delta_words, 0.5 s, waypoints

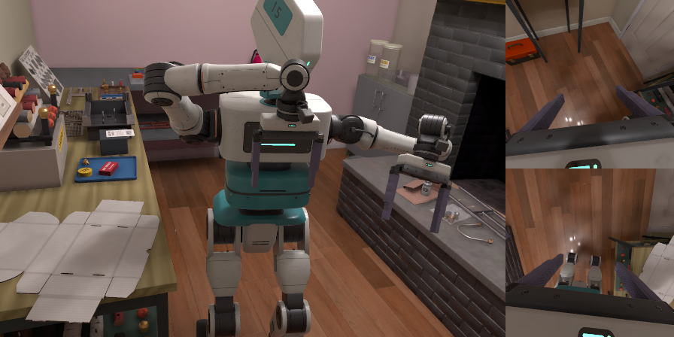R 104 451 888, 0 100 0, -99 0 -13, 128. L 448 554 903, -20 85 -48, -97 -23 -1, 128. Base. Camera 1559, 3 43 90, 100 -7 0

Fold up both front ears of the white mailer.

R right 0 tipaway 0 L right 0 tipaway 0 B586500500
